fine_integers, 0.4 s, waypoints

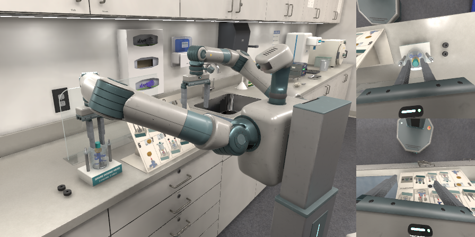R 435 79 235, 0 0 -100, 0 100 0, 128. L 506 553 153, 0 0 -100, -22 98 0, 34. Base. Camera -480 891 615, 75 -57 -34, -61 -79 0
43464,7930,23496,-4,-31393,27,12800,50576,55323,15277,3420,-31179,4,3393,0,0,0

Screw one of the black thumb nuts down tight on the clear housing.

43467,7929,23493,-4,-31395,44,12800,50506,55451,18456,3420,-31178,4,3393,-14,-12,2
